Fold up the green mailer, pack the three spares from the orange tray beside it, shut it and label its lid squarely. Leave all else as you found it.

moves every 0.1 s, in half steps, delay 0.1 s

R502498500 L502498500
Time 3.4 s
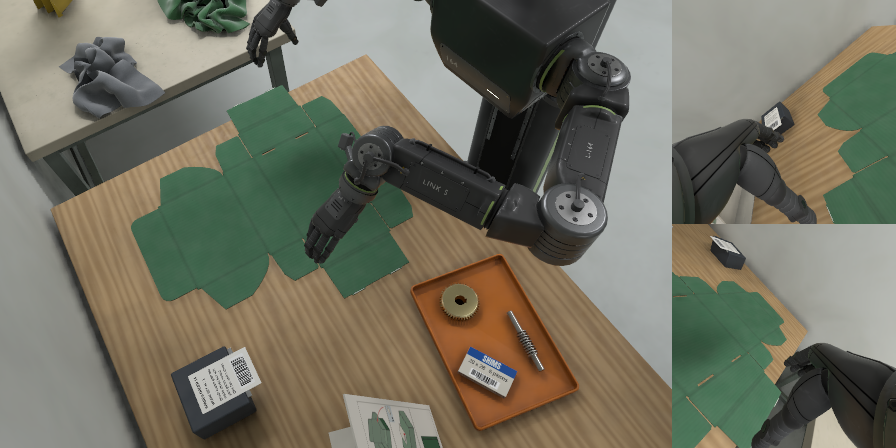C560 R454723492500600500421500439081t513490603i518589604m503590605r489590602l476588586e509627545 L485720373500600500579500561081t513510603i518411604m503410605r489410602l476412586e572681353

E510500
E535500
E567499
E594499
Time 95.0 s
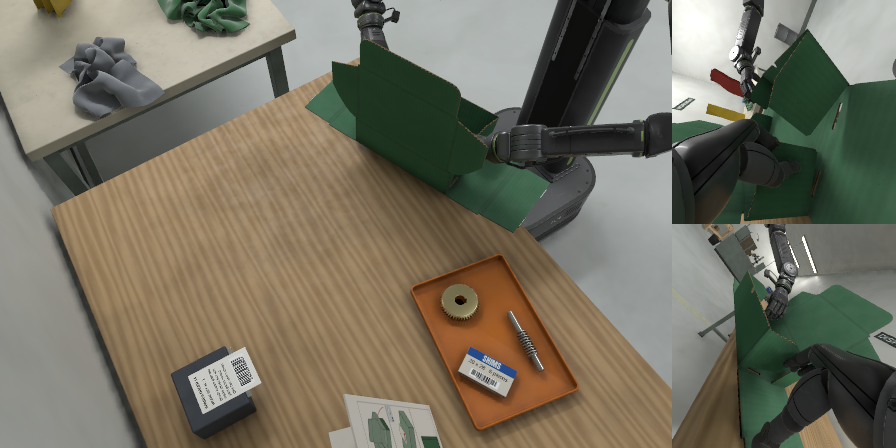C560 R509759504485586451527456414081t512489603i518586605m503590605r490591602l476588586e553725601 L551760437457589485551511415000t521463603i517455605m504461603r491465600l477452591e649699413

R426490485529534484500
R426488475532536484500
R431488468532536484500
R436488462532536484500
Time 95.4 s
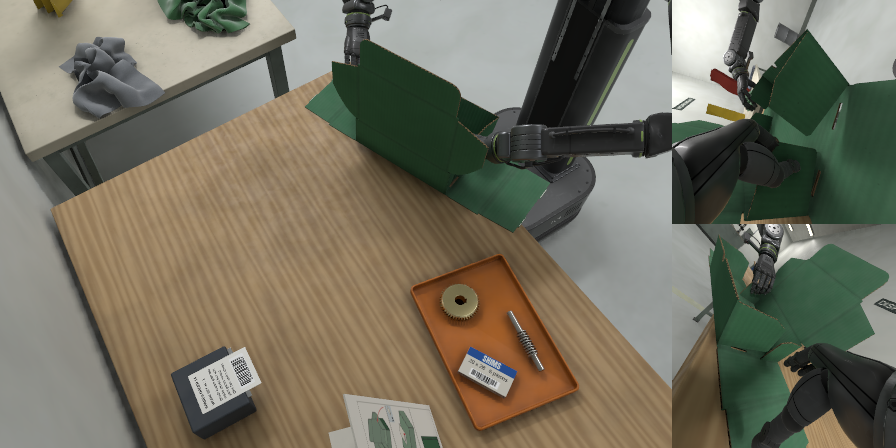C560 R498759503485593466507466406081t512489603i518588605m503590605r490591602l476588586e547722597 L551760437457589485551511415000t521463603i517455605m504461603r491465600l477452591e649699413

R444488458530538483500
R450488453529538482500
R457490450529540482500
R460490450529540484500
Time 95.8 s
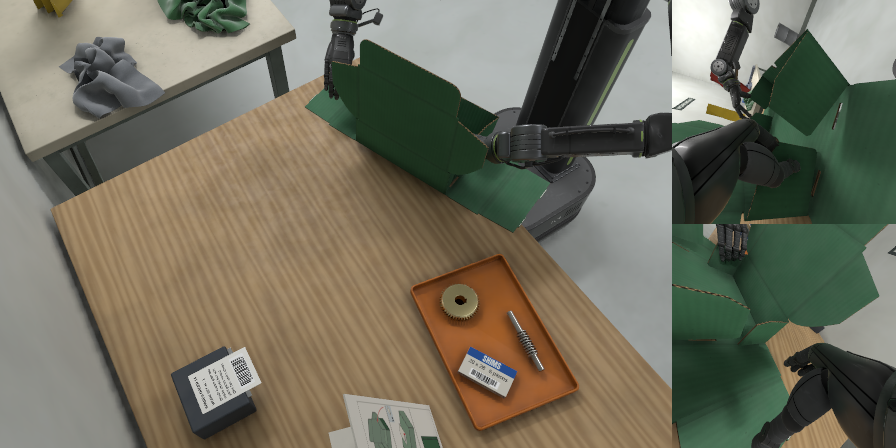C560 R489757498490598485485483403081t512489603i518588604m503590605r490591602l476588586e539720586 L551760437457589485551511415000t521463603i517455605m504461603r491465600l477452591e649699413

R464490451530540487500
R469490452530538490500
R474492455527534490500
R479492462523530492500
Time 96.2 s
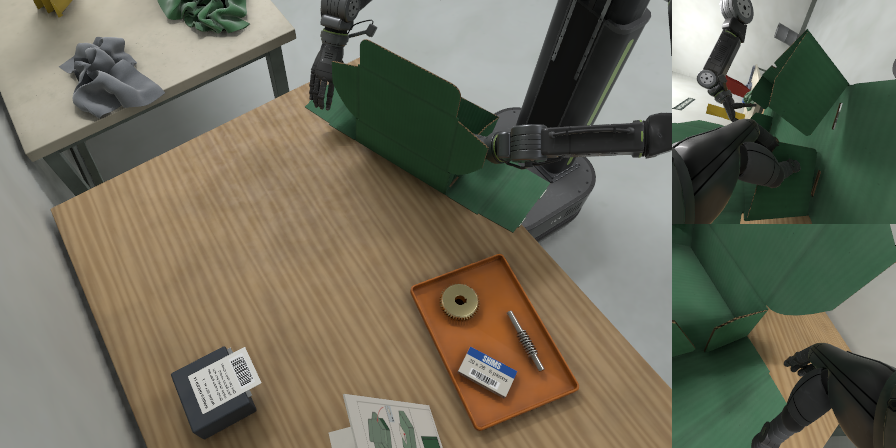C560 R483756490497600503463501407081t512489603i518588604m503590605r490591602l476588586e534717571 L551760437457589486551511415000t521463603i517455605m504461603r491465600l477452591e649699413

R486496475516520495500
hold
R499500494
hold
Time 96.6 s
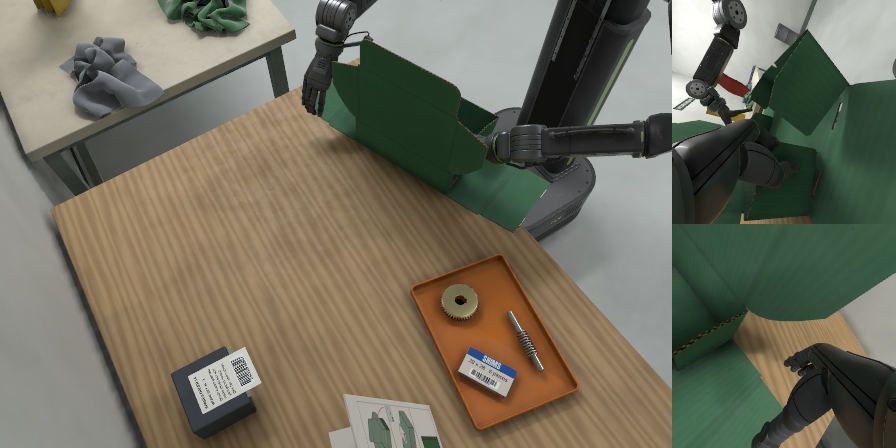C560 R480755486502599513451513414081t512489603i518588604m503590605r490591602l476588586e532714561 L551760437457589486551511415000t521463603i517455605m504461603r491465600l477452591e649699413

hold
hold
R500500500
hold
R498502499
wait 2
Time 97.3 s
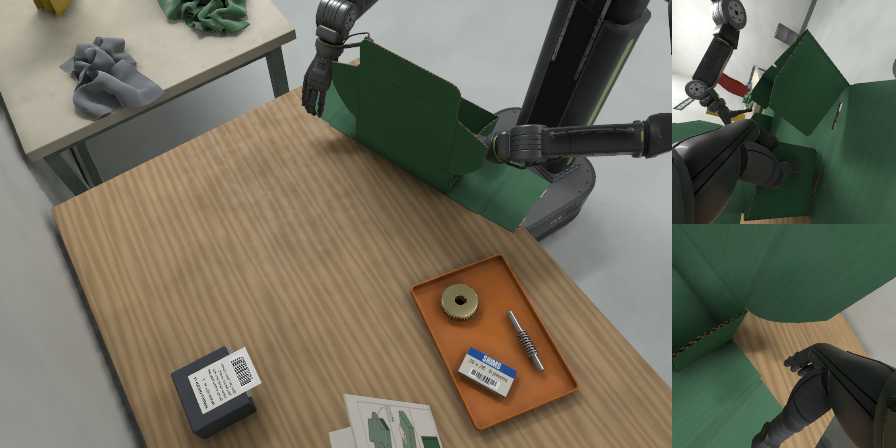C560 R480755486502599514451513414081t512489603i518588604m503590605r490591602l476588586e532714561 L551760437457589486551511415000t521463603i517455605m504461603r491465600l477452591e649699413

hold
R504518505503500500500 L500514503
R507536508505500496500
R509548512508500496500 L500512503
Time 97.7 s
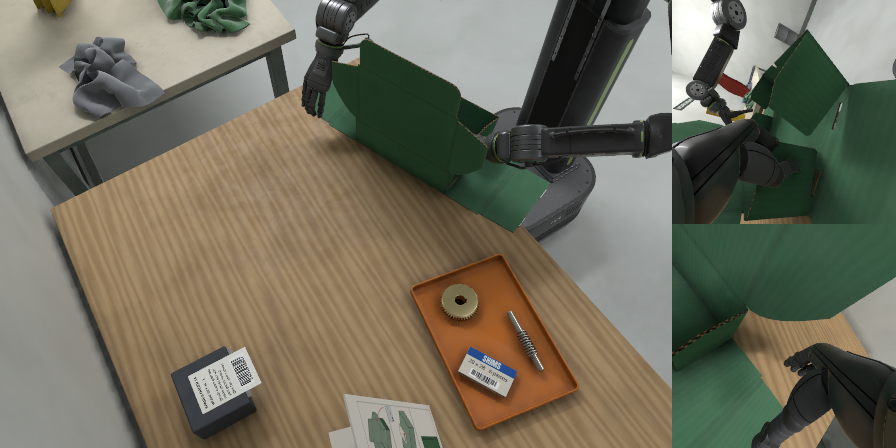C560 R480757486502599515451514414081t512489603i518588604m503590605r490591602l476588586e532714560 L551760437457589486551511415000t521463603i517455605m504460603r491465600l477452591e649699413

R508548509
R507542508 L500510503
R508534509
R512522517500502500500
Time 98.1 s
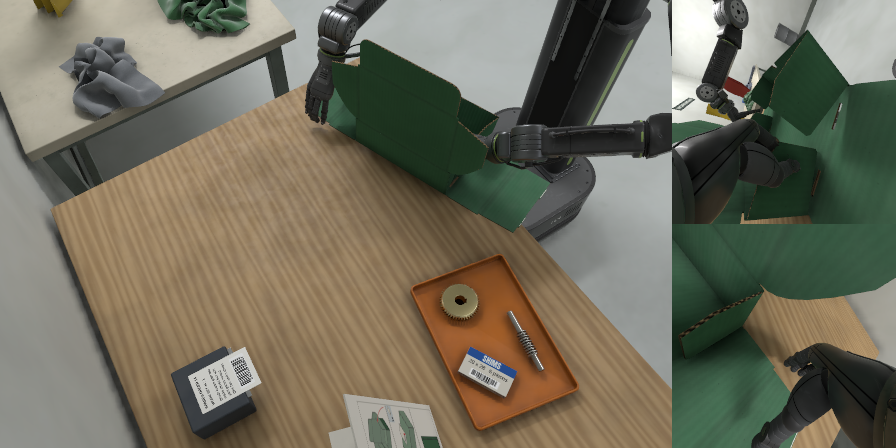C560 R481764487504598518451517414081t512489603i518588604m503590605r490591602l476588586e533715560 L552760437457589486551511415000t521463603i517455605m504460603r491465600l477452591e649699413

R520512527500506500500 L498512503
R530506537500512500500 L497512500t498466476i499522488m500505496
R535502544500516500500 L494510498
R539502544501520498500 L492510497
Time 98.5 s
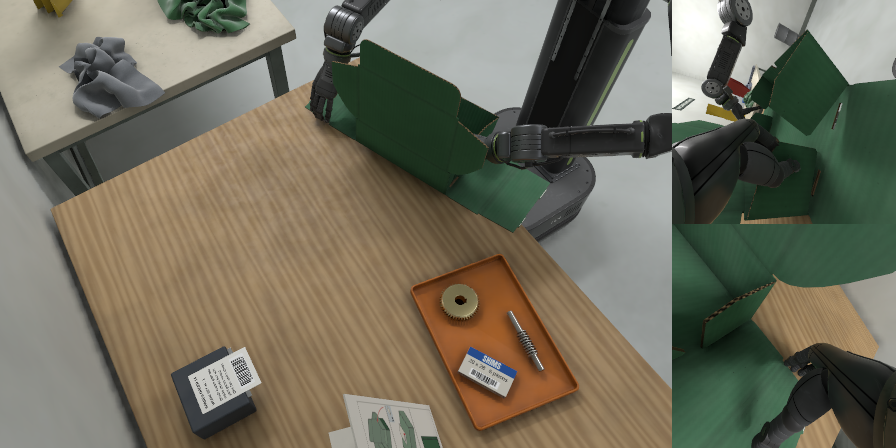C560 R485766491504598517448517416081t512489603i518589604m503591605r490591602l476588586e535718564 L551760437457589486551511415000t521463603i517455605m504460603r491465600l477452591e649699413

R541502546501522498500 L491510496
R542502544501522498500m501498501 L492510494
R544502545501524498500m501497501 L493510492t498468478m500507496
R546502542501524498500 L493510492
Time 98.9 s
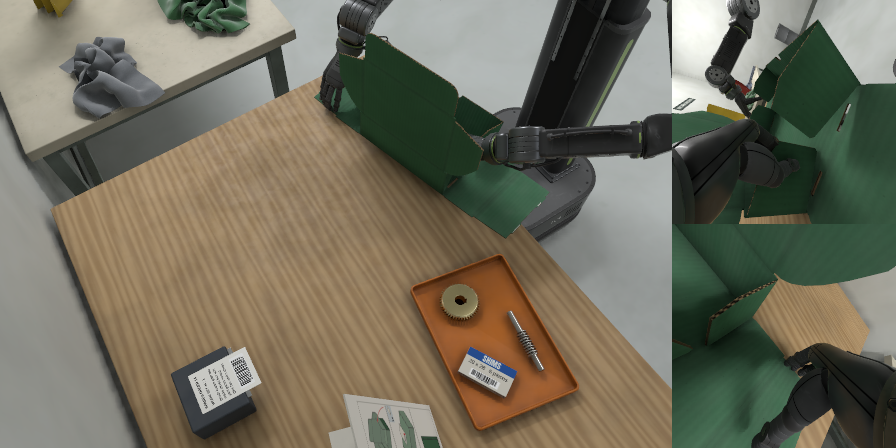C560 R491766499506598516439516423081t512489603i518589604m504592605r490591602l476588586e539722573 L550760436457589486551511414000t521462603i517454605m504459603r491464600l477452591e648699414

R547502540501524498500m500496501 L493510492
R547504538501522498500m499496501e526512542 L493510492
R544502535501520498500e515502544 L493510492i499524487r500503498
R532504524501514498500e506498532
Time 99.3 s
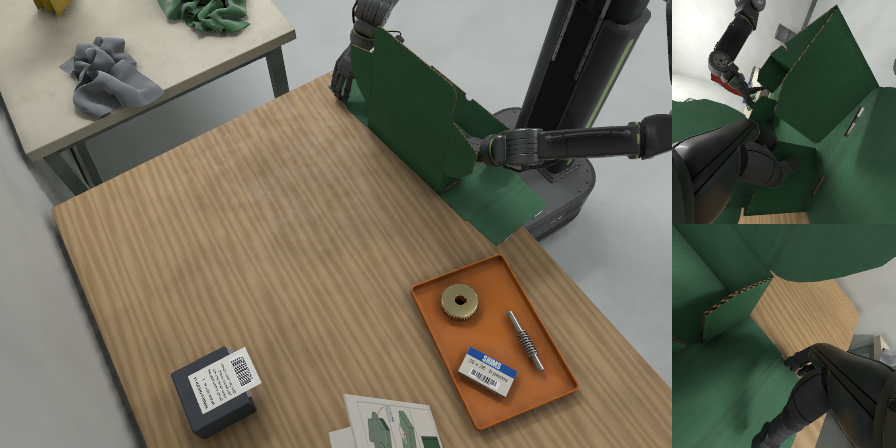C560 R499766505508599515429516431081t512489603i518589604m504590605r490591602l476588586e544725581 L549760435457589486550511414000t521462603i517454605m502459603r491463601l477452591e648700414

L496510495
Rm499497501
R503502502m499496501
hold
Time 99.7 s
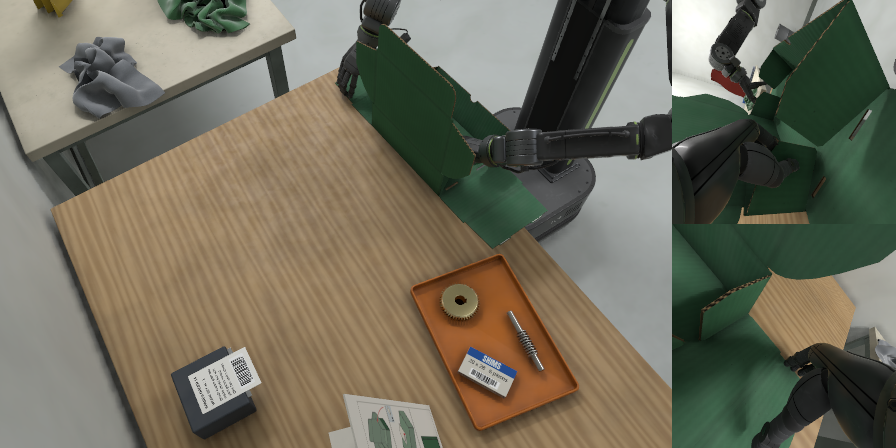C560 R502766507509599514426516435081t512489603i518589604m503591605r490591602l476588586e545725585 L549760435457589486550511414000t521462603i517454605m502459603r490464600l477452591e647700414

hold
Rm499495501e486488505
R500502500m499494501e465470514
Re447450520
Rm500495501e436438522
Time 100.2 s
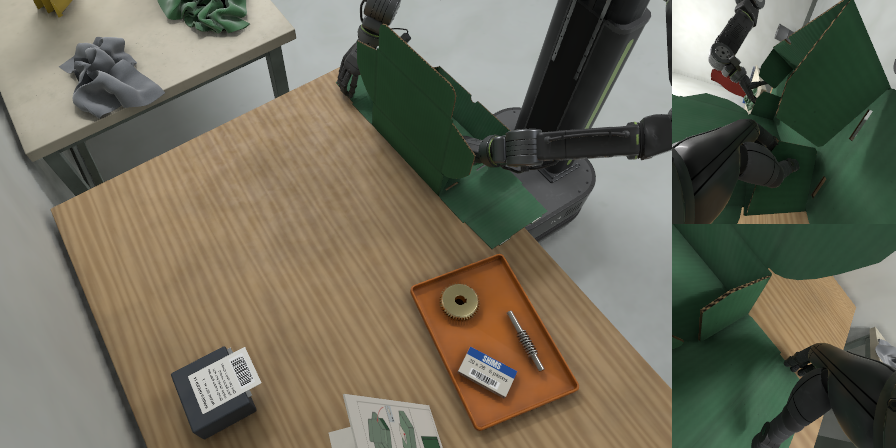C560 R502766507509599515426516435081t512489603i518589604m503590605r490591602l476588586e543723586 L549760435457589486550511414000t521462603i517454605m502459603r490464600l477452591e647700414

Re436432519
Re439432514
R498498496501498498500e446438502 L500510497
R494490485501494498500m500497501e457452490 L500510500
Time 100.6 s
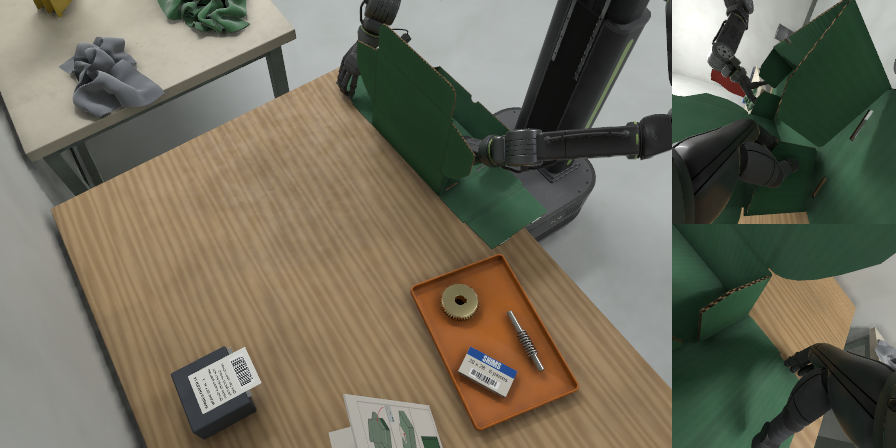C560 R502766507509599515426516435081t512489603i518589604m503589605r490591602l476588586e533713589 L549760435457589486550511414000t521462603i517454605m502459603r490464600l477452591e647700414

R488488476501492498500 L502508501
R482488471m501500500
R484498475500496500500m501503499 Lt497469479m502508495l501501500
R488510486
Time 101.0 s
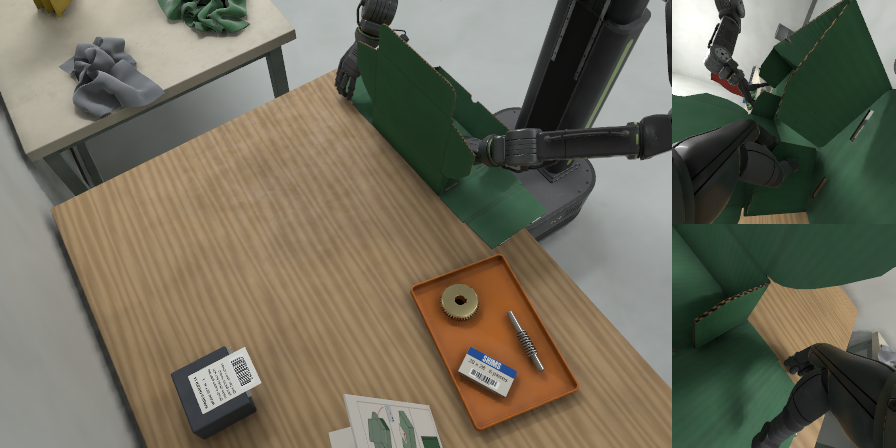C560 R500765504509598516428517432081t512489603i518589604m503586606r490591602l476588586e528707587 L549760435457589486550511414000t521462603i517454605m502459603r490464600l477452591e647700414

R500514497
R512512507500502500500m500501500 Lm498507497
R522506514500506500500 L502510501
R530504517500508500500
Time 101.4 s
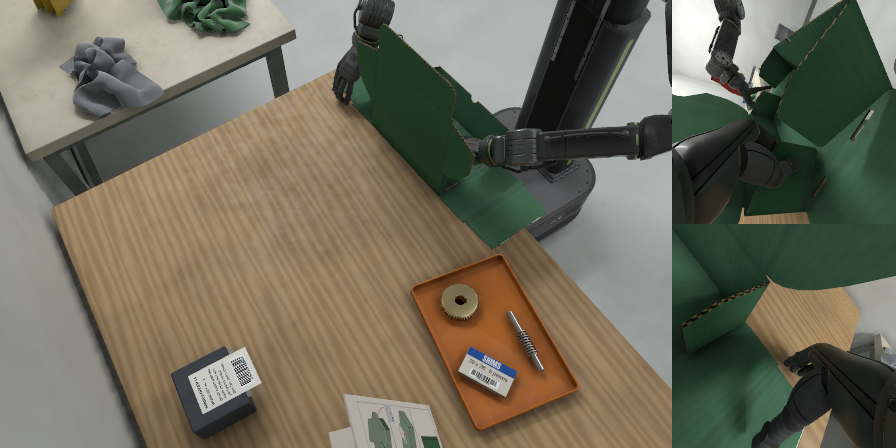C560 R499766503509598516429517432081t512489603i518589604m504589605r490591602l476588586e528708585 L549760435457589486550511414000t521462603i517454605m506458603r490464600l477452591e647700414

R530504520500508500500 Lm501508495
R532502521500508500500
R525488516501508498500m500498500
R517466510500506500500
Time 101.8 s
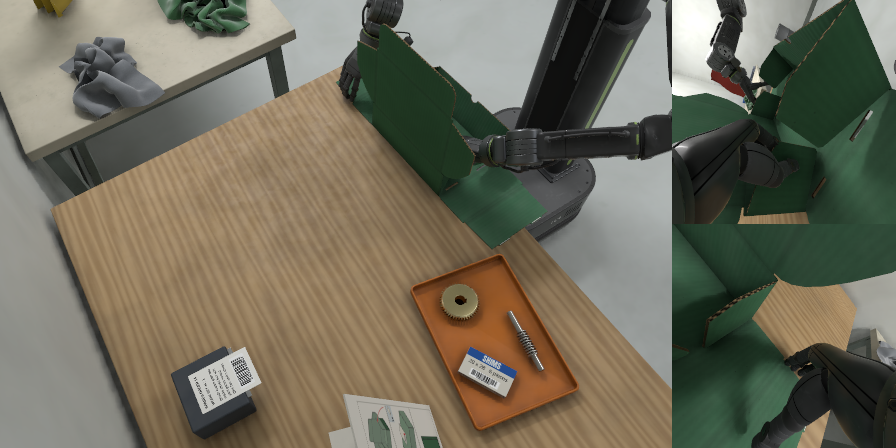C560 R503766506508599515426516435081t512489603i518590604m503592605r490591602l476588586e529709588 L549760435457589486550511414000t520462603i517454605m502459603r490464600l477452591e647700414

R516454509496502499500m500496501
R525454516489498502500
R549468532478494503500m500500501
R576484549468490503500m500501500
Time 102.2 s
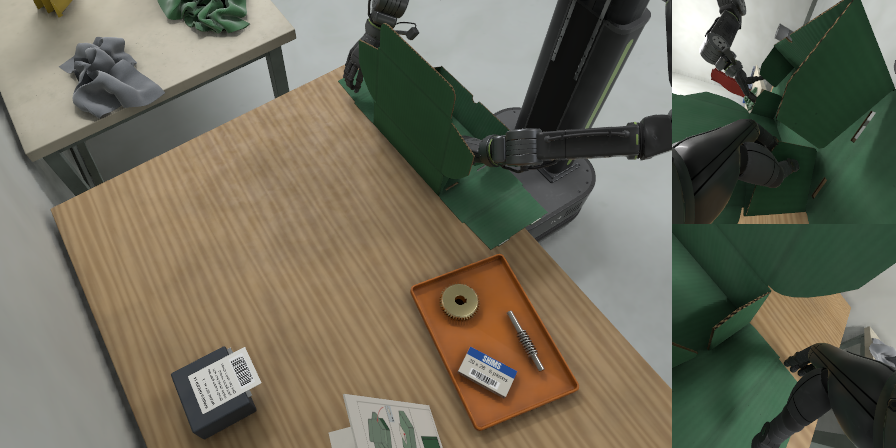C560 R507761508509599512424515436081t512489603i518589604m503589605r490591602l476588586e529707592 L549760435457589486550511414000t520462603i517454605m502459603r490464600l477452591e647700414

R597496560459488504500
R611504566454486505500
R623508560454484508500
R633510550456482509500 Lm502508495r501504498
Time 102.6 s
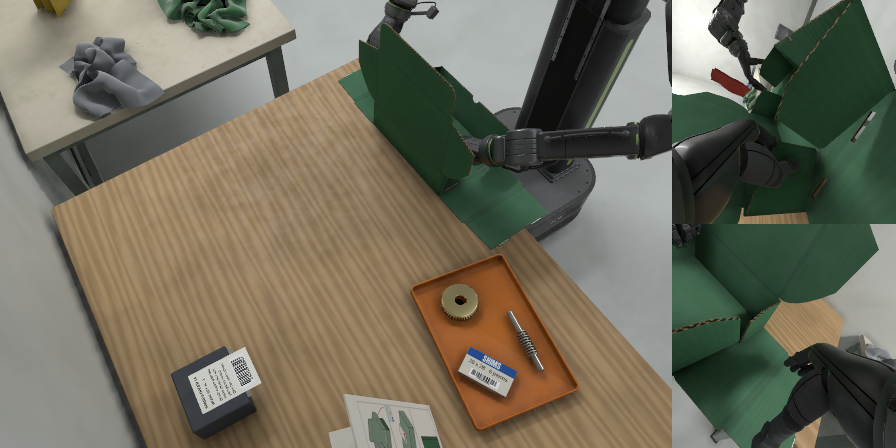C560 R520759516505600492428499431081t512489603i518589604m503590606r490591602l476588586e537705610 L549760435457589486550511414000t520462603i517454605m502459603r490464600l477452591e647700414

R642510531458480513500
R648510513462478517500
R650512493466476522500 Lr501501499
R648512473471478526500
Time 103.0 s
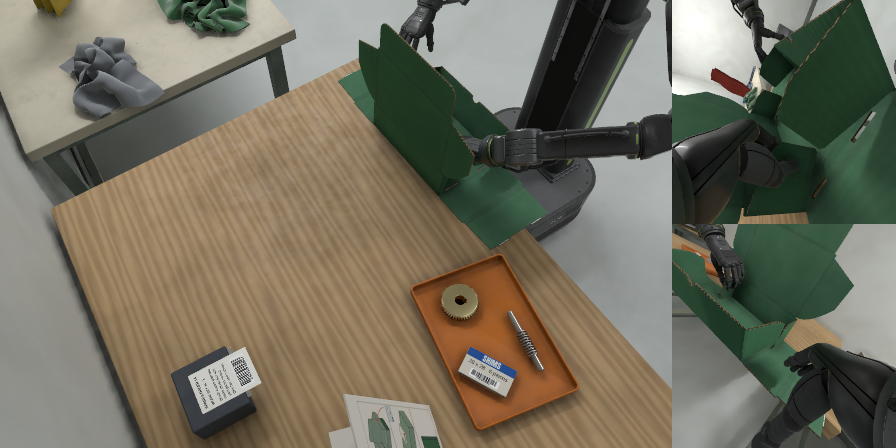C560 R541760521500595469436477427081t512489603i518589604m503590605r490591602l476588586e550703624 L549760435457589486550511414000t520462603i517454605m502459603r489464600l476453591e647700414

R642512454474480528500e607574490
R632512437474482531500e612582471 Lt497469480m502509494r502505497
R615514417475486534500e610586450
R597516398473490532500
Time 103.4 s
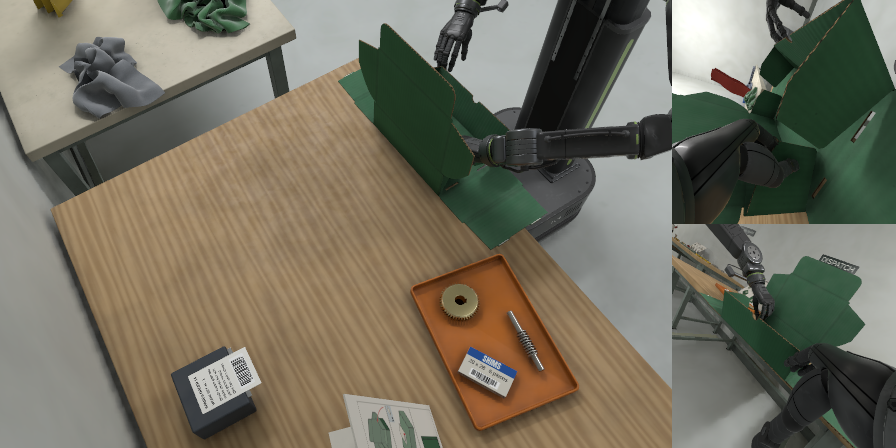C560 R563762515491589454450456425081t512489603i518589604m503590605r490591602l476588586e567714624 L549760435457589486550511414000t520462603i517454605m503459603r491463600l477453591e647700414

R573518382473494532500 Lm501508495r499502498
R554520371473496530500e573580392
R539518372474498528500e541568386
R524512381478500523500e517556388 Lm498506496r501503498
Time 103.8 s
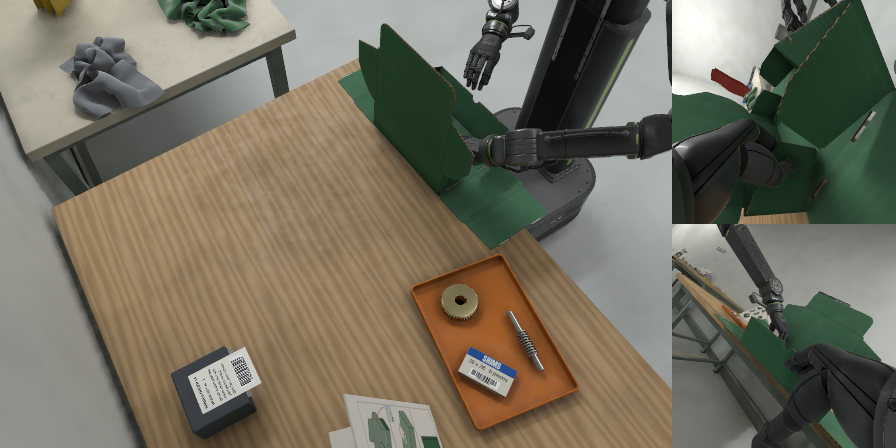C560 R575764500479579443462439430081t512489603i518589604m503590605r490591602l476588586e583728611 L549760435457589486550511414000t520462603i517454605m505459603r491463600l477453591e647700414

R510504403485500516500e506538409
R494494428e504524435 Lt498469480m499508496
R479486452502500501500 Lm501509495r500503498
R467478468510500497500e512508477
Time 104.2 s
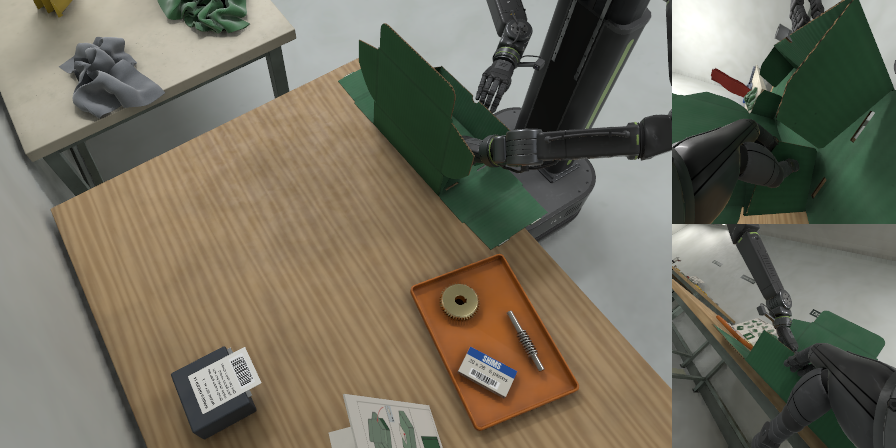C560 R579766480469568434470427438081t512489603i518589604m503590605r490591602l476588586e586736596 L549760435457589486550511414000t520462603i517454605m503459603r491463600l477453591e647700414

R470478480e515504486
R481484488507498498500e512502494 Lm498507496
hold
hold
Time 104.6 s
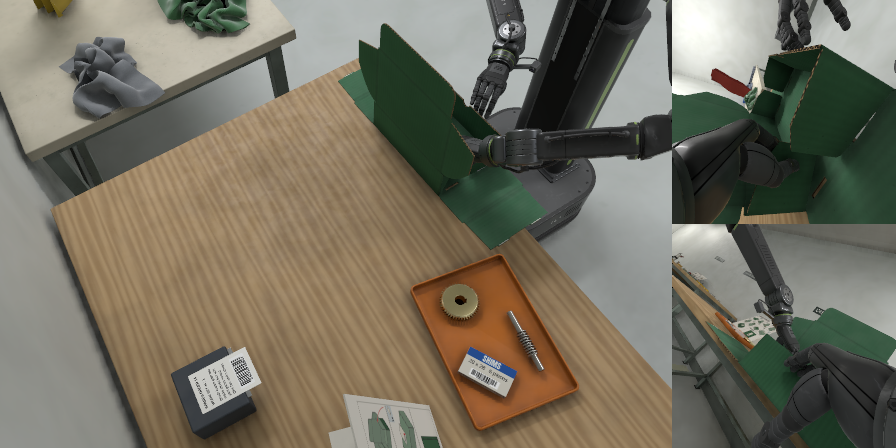C560 R575763476470571437470430436081t512489603i518589604m503590605r490589603l476588586e588737592 L549760435457589486550511414000t521462603i517454605m506459604r490463600l477453591e647700414

Rr499502499 Lm501509494
hold
R499502504497500500500t500506502i500497501m500497500r499499499l500498501
R508514523493496502500i500495501m500495500r499496500l500497502 L500508500i499524487m499508495
